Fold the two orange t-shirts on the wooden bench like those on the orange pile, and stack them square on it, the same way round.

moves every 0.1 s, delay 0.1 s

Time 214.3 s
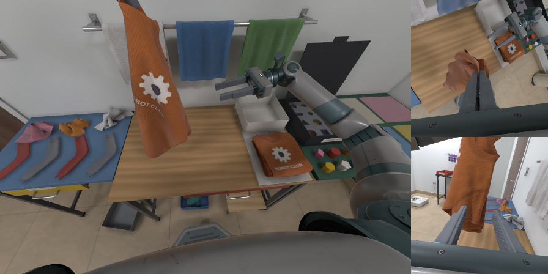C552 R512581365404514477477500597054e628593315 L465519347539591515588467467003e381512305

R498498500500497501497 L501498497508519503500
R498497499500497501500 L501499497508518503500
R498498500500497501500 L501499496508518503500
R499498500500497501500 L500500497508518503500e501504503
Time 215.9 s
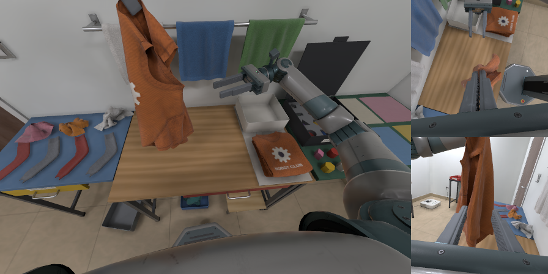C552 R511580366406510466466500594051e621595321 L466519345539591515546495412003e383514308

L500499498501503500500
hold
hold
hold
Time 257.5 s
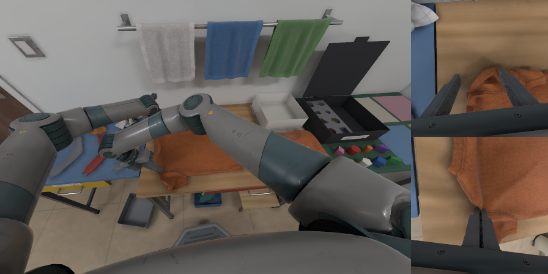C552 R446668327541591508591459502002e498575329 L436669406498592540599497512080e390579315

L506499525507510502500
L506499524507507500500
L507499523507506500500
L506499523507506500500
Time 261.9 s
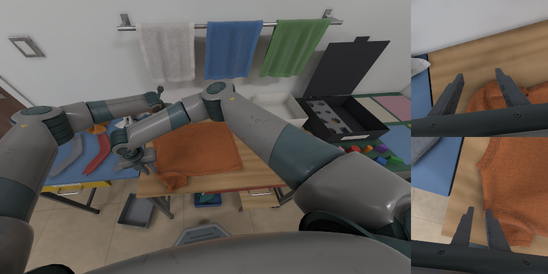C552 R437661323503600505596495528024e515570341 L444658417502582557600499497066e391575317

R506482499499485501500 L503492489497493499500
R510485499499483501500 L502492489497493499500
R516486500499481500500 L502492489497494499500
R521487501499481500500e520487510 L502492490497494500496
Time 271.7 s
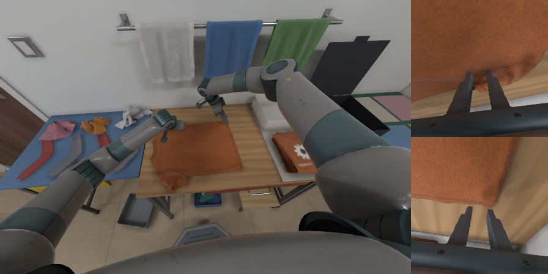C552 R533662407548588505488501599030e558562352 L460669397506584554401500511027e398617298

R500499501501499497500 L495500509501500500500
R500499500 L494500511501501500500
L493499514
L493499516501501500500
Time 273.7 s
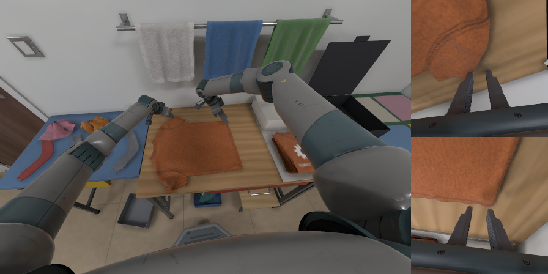C552 R533662407549587506487500599030e556563351 L443666424518582555405500531029e399604308

L498485499
L499490499500502500500
hold
L501499499
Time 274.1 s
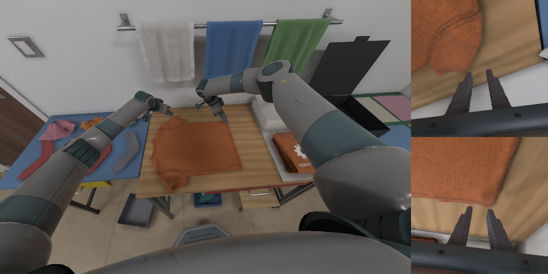C552 R533662407549587506487500599030e556563351 L443663424519582554406500534029e397603308

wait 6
L502498499
hold
hold
hold
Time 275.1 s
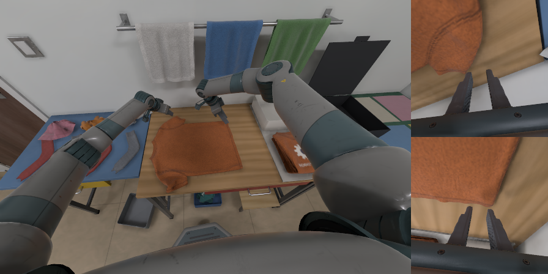C552 R533662407549587506487500599030e556563351 L443663424519582554406500534029e398603309

hold
R502500501 L505499495500504500500
R504502504 L509500492500509500500
R505504507 L514502488501514499500
R505506508500500499497 L515503488501518499500
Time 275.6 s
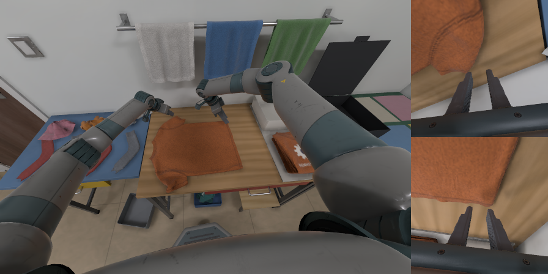C552 R534663408549587506487500599030e555564351 L446663422524582553409500541029e397603308

R504507507 L515504489501519499500
R503509505 L512505492501519499500
R503510503501501500500 L509507494501513500500
R502510501e491510497 L506509495500507500500
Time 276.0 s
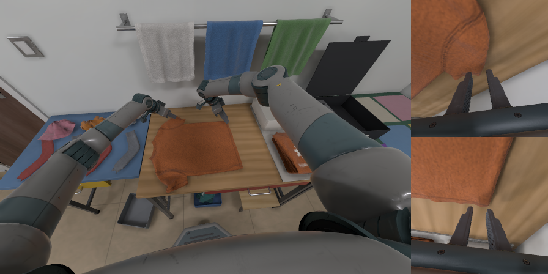C552 R535665411550586506488501599027e553568351 L450665420534581548419500558029e397603308

R501509499e490509498 L504510496
R500508498 L502509497
hold
L501502499
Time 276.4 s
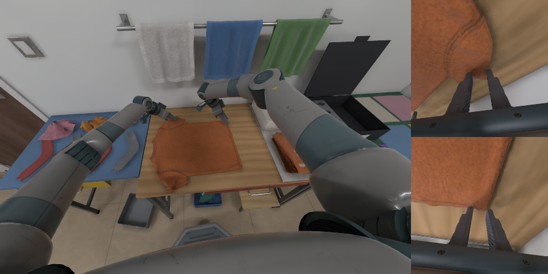C552 R535669411550586506488500599027e551569350 L451669419536581546421500561029e398605307

L501500499500500500497
L501499499500500500496
hold
L500498499500500500503
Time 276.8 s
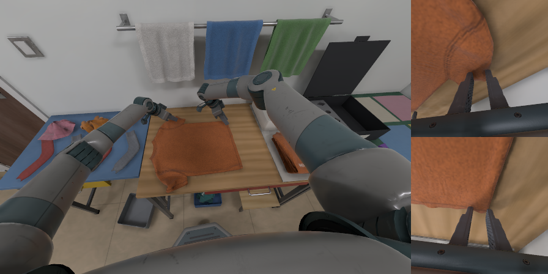C552 R535669411550586506488500599027e551569350 L451669419536581546421500561025e398605307

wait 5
R501499498
hold
hold
hold
L500500499
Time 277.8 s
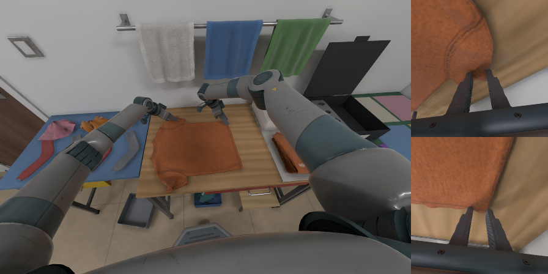C552 R535669411550586506488500599027e551569350 L451669419536581546421500561028e398605308

R501501499 L500502499
R501502499 L500504498
R500503498 L501504498
R500503498 L501504498
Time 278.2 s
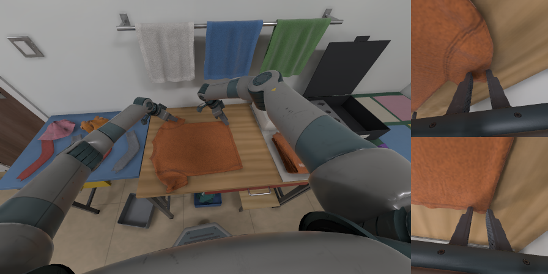C552 R536670411550586506488500599027e551570350 L451670419536581546421500561028e399605307

R500503498 L501504499
R501503499 L500506499
R501503499
R501503498 L501506498
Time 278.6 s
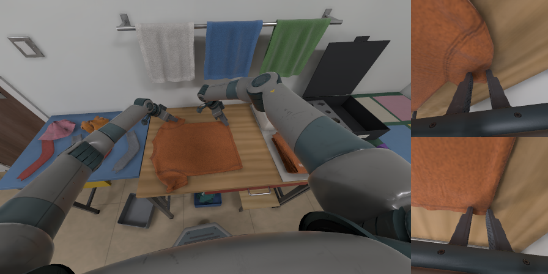C552 R535671411550586506488500599027e550571350 L451671420537581546421500562028e399606308

R501504497 L502506497
R501504496500500500495 L503505496500500501494
R501503495 L503505496
R501503495500500500495 L503505496499500501494
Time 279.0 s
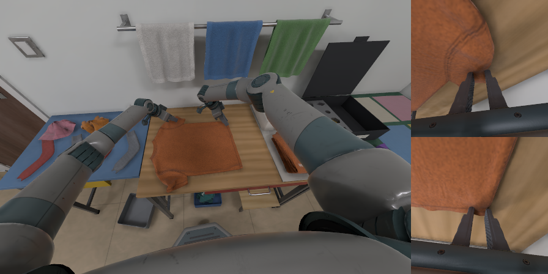C552 R535671411550586506488500599018e551571351 L452671419536580547421500562017e399606308

R502503494 L504505495
R502503494500500500495 L504505495499500500496
R502503493 L505505494
R502502494500500501494 L504505495499500500494
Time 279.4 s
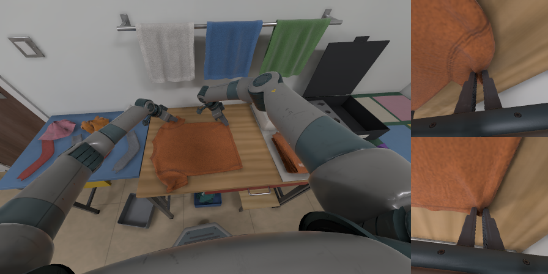C552 R536671410551586506488500599012e552570351 L453671419537580547421500561013e399606307

R502503495499500501494 L503505496499500501494
hold
L501505497
R501502498
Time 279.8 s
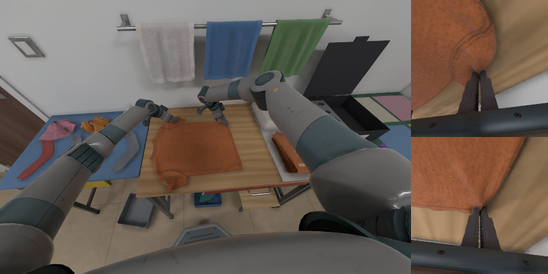C552 R536671409550586506488500599004e553570351 L453671418536580547421500561005e399607307

hold
R501503498 L501504497
hold
L501505497
hold
R502502498
hold
R501503498
hold
hold
hold
hold
R501502498
hold
R501503498
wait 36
R501499498501499501500 L501500497499502501500
R501496497502499501500 L501494496499504501500
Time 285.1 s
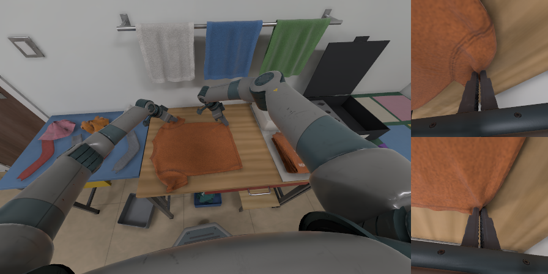C552 R536671409550586506488500599004e553570351 L453671418536580547421500561005e398607307

R502493497503500501500 L501489495499505502500
R502491497503500502500 L500485494500506502500
R501490496503500502500 L500482493501507502500
R501490496504500502500 L500482492501508502500
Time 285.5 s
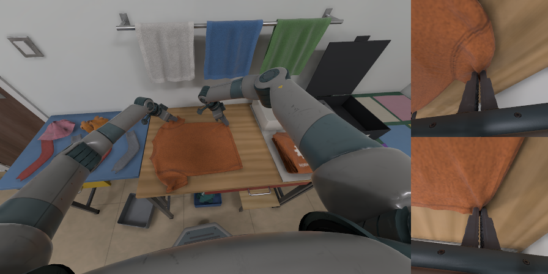C552 R536669407548587509488496599004e558566351 L453667416538582544426498567005e396604306

R501491496504500502500 L501481491501509502500
R501492496504500503500 L501481490500509502500
R501493496505500503500 L501481488501511502500
R501492495506500503500 L502481486502513503500
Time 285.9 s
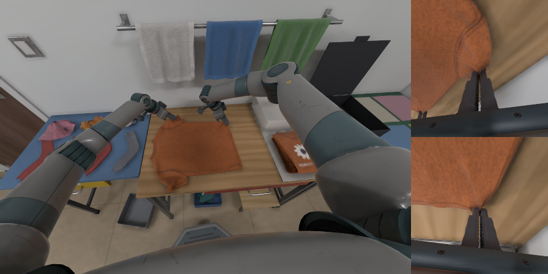C552 R536666406546588514488491599004e563562351 L453661413540582541433496575005e393602306

R501493494507500502500 L502480483503515504500
R502493493507499503500 L502479480504517505500
R501494492508499503500 L502478477505519505500
R502493491509500504500 L502479475505520505500
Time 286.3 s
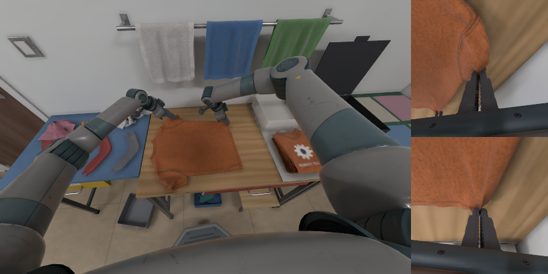C552 R536664405543588521487483598004e569558351 L454655408543583537447490584005e388599305

R501495490509500503500 L503481473505520505500
R502496490509500504500 L504485471505520505500
R501497490509499504500e519502497 L504490471506521505500
R502498490509499504500e521506496 L503496470506522505500
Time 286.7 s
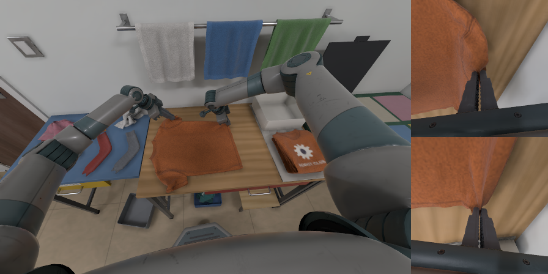C552 R537663402539587531488472595004e575556351 L455649399546583532469481593005e382597302

R502499490510499504500 L503500470507522504500
R502500491510499504500 L503503470507522504500
R501502490510498505500 L503505470507521504500
R501502490510498505500 L503507472507521503500
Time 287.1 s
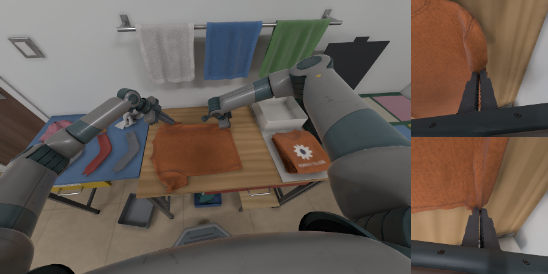C552 R537664399534584543489459590004e582559350 L456650388549583526499471596005e378598298

R501502490510498505500 L503509473507520502500
R501501490510499504500 L504512475507519501500
R501501491509498504500 L503514476506518501500
R501501491508498504500 L503516478506517500500
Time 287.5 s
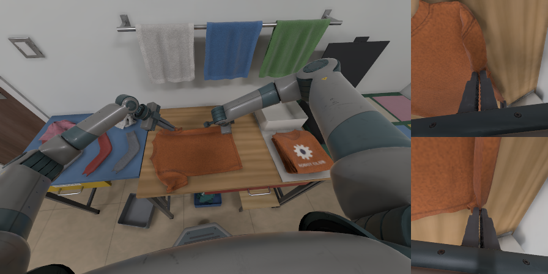C552 R537664396528580553489448585004e586561348 L457654379553582521521464591005e375600294

R502502492507498504500 L503516480506516500500
R502503492506498503500 L503515482505515500500e497506495
R501503492505498503500 L502514484504514500500
R501503492505498503500 L501513486503513500500
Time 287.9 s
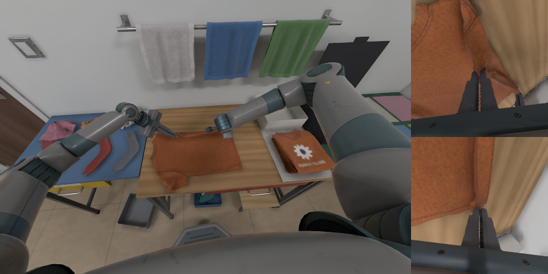C552 R538665393524577559489441580004e590563347 L458659373556581516537458583005e373602291

R501503493505499503500e510514495 L501512488503512500500
R501503494505499503500e510517494 L502511489503510500500
R501503494505499502500e510517494 L502510490503509500500
R501502495505499502500 L502509491503508500500
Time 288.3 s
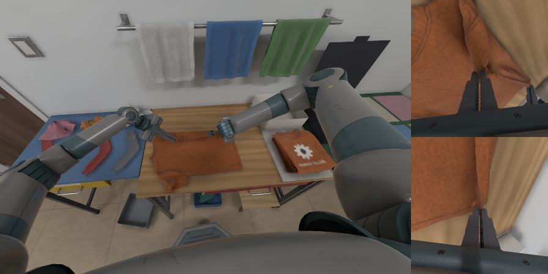C552 R538666391521574564490437577004e594568345 L458663370558581512547456576005e373604290

R501503495504499502500 L501508492502508500500
R500502496503499502500 L501507494502507500500
R501501496502499501500 L500504496
hold
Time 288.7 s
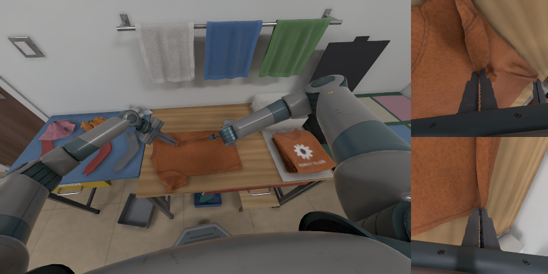C552 R538667390518572567491433574004e596570344 L458666367559580508554453570005e374605289

hold
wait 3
R500500500
hold
R500500500
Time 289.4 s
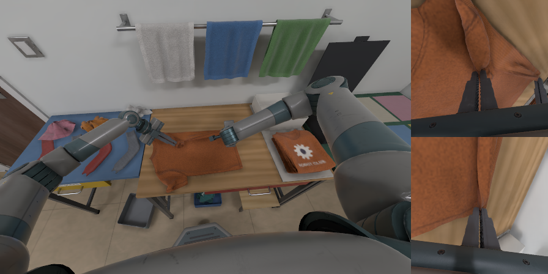C552 R538667390518572568491433574004e596571344 L458666367559580508554453570005e374605289

R500499500
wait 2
L501499496500501500500
R500499498 L502499492500503500500
L502500488500504500500
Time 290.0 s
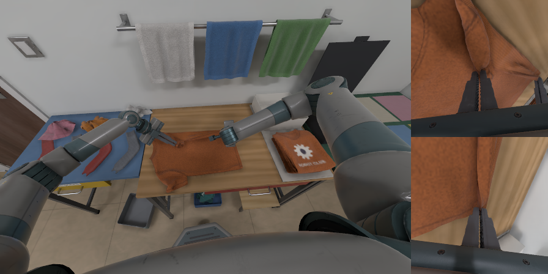C552 R538667390518572567491433574004e596571344 L458666367559580508554453570005e374605289

R500500498 L502500486500505500500
R501500498 L502500485500505500500
R501500498 L503500485500505500500
R501500498 L503500486500504500500
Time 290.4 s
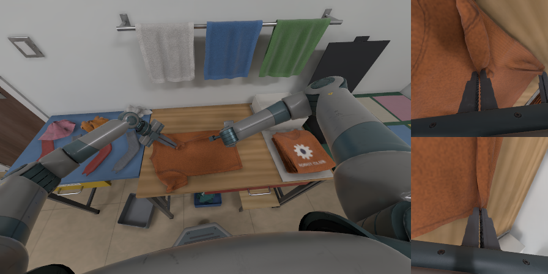C552 R538668389518572568491433574004e596571344 L459667362559580504559453566005e373605288

R500500498 L502500488500503499500
L501499492
L500499495500501500500
L500499498
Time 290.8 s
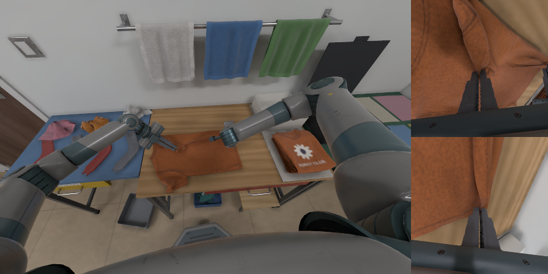C552 R538668389518572568491433574004e596571344 L459667359560580503560453565005e372606286

hold
hold
hold
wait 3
R501499499492500500506 L500499498496500504505
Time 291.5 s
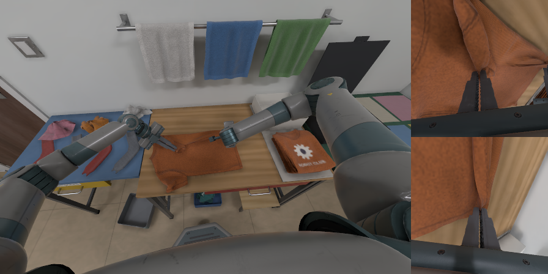C552 R538668389518572567491433574007e596571344 L459667359559580502560453565005e372606287

R501499498484499500514 L500500498492500508513
R501499498478499500500 L500500497489500511500
R501500495476499501504 L500500496489499512504
R500500495477499501500e500478503 L498501494490499512500
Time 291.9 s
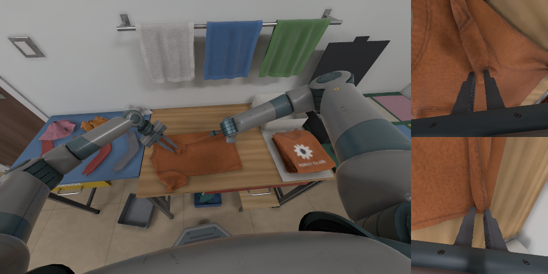C552 R538668389518584551490450586022e597565345 L459667358551586494564467569022e376603293

R499499494478498502500e498481503 L498501493491499511500
R499501492480498502500 L497502492492498511500
R499501490481499503500 L497502491493498511500
R500502488482499503500 L496503489494497511500
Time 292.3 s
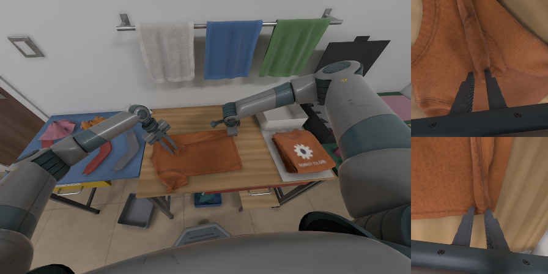C552 R538669386515595528489473596022e597559345 L458668356539591486566483573022e379600298

R501501487483499503500 L496502488495497510500
R501501485485499503500 L496501486496497509500
R501500484488499503500 L495500486497496508500
R501500481491499504500 L494499484499495507500
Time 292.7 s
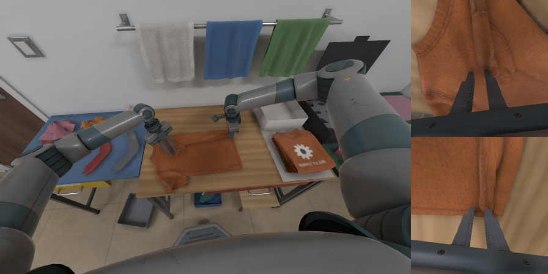C552 R538669382511599510489491599022e598559345 L457669352530594482565494576022e380598300

R502500479494500504500 L493500482500494506500
R502500477495500504500 L494499481500494505500
R502499477496500503500 L494499481500494504500
R502499478496500503500e510500496 L494498482500494504500e491497494
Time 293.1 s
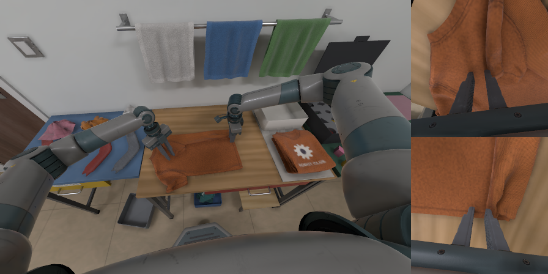C552 R539669375506600504488497599022e603560343 L455669346525596484559498581022e377598297

R503498479496500503503e511499495 L494498483501493505500
R502494480497500503500e511497495 L495493485501491505500
R502489482498500503500e511495495 L495488486502489505503
R502484483 L496481487502487504500
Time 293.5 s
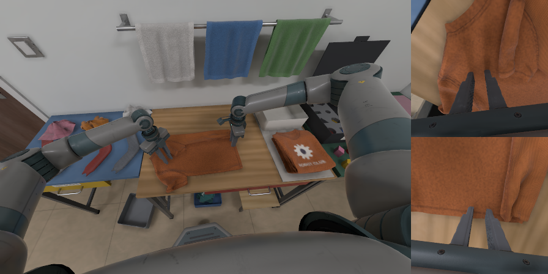C552 R540668368503600500489500599025e607559341 L453667341520597488551500586023e373597295

R502481483500500502500 L496478487502487504503
R502482483 L497478487502487504500
R502485483500500502500 L499480487501487504500
R502489482 L500483487501488504500
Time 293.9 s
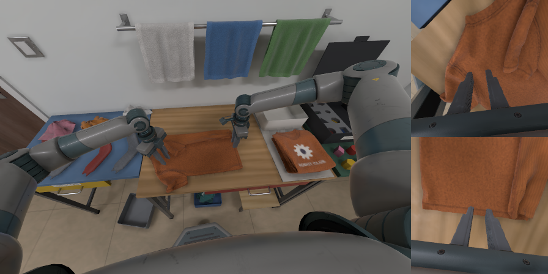C552 R540662363501600500489500599025e612555339 L452660337517598494536500593026e370594293

R502492482 L501485487500489504500
R502494481 L501487487500490504500
R502495481499500500503 L501487487500490504500
R503495480 L501487486501490504500
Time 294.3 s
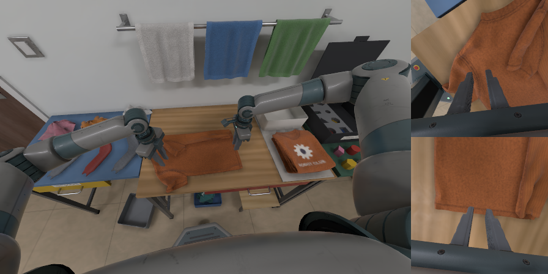C552 R541660356500600500489500599028e615555337 L452655332513599496522501598026e369593293

R502495479 L501488485501490504503
R502495479 L501489485501490504500
R502496479e503498498 L501490485500490504500
R502497479e504496498 L502490485500491504500
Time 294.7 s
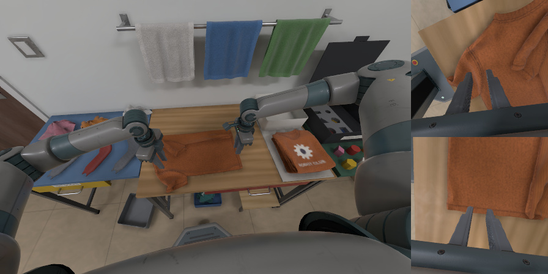C552 R542659349500600500489500599028e617554336 L452651327508600499510501599029e369592294

R502497479e504497498 L502491485500490504500
R502497479 L502492485500490504500
R502498478 L502493484500490504500
R502498477 L502494484500490504500
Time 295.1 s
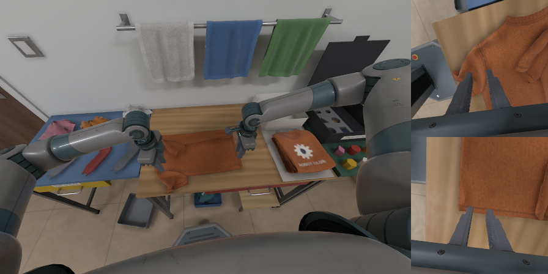C552 R543658343500600500489500599028e619553334 L453648323504600500500500600029e371592296

R502498478 L502495485500491504500
R502499485 L502497489500494503500
R501499492 L501498494
hold
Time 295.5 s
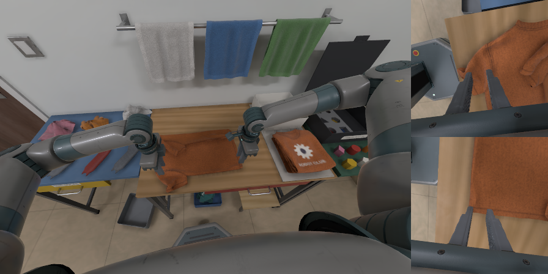C552 R543657338500600500489500599028e620554334 L454647319500600500491500600029e373593297

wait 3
R499499498
L500500498
hold
R499499499
hold
hold
